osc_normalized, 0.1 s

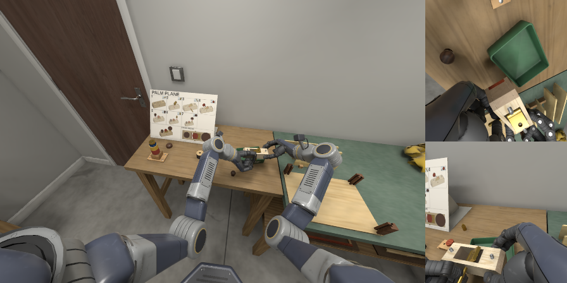R 593 -194 124, 2 70 -72, 100 -4 -1, 32, tips 15 26 124, 23 72 125, 6 73 125, -10 43 56, -22 41 51. L 563 -153 120, 20 -98 0, -1 -1 100, 0, tips 18 -37 106, 19 -54 108, 7 -44 64, -10 -42 58, -22 -41 52. Base. Head 6 43. Camera 117 7 626, 72 8 -68, 11 -99 0

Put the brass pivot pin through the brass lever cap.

[0.000, 0.000, 0.000, 0.000, 0.000, 0.000, 0.65, 0.000, 0.000, 0.000, 0.000, 0.000, 0.000, 0.000, 0.000, 0.000, 0.000, 0.000, 0.000, 0.000, 0.000, 0.000, 0.000, 0.000, 0.000, 0.000, 0.000, 0.000, 0.94, 0.000, 0.012, 0.000, -0.004, -0.012, 0.000, 0.000, 0.000, 0.000, 0.000, 0.000, 0.000, 0.000, 0.000, 0.000, 0.000, 0.000, 0.000, 0.000, 0.000]
